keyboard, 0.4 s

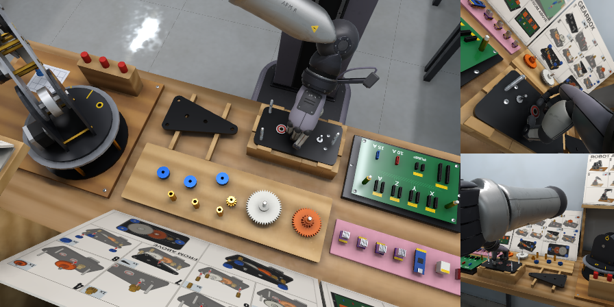R 136 617 319, -2 100 -2, -48 -2 -88, 13, tips 14 20 90, 14 56 92, 5 36 57, -8 35 50. Base. Camera 661, -2 91 42, 100 2 0

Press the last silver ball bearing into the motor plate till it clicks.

> a1 r5 w1 i1 l1 x9 thumb 0 5 0 index 0 -8 0 middle 0 0 5 ring 0 -1 5
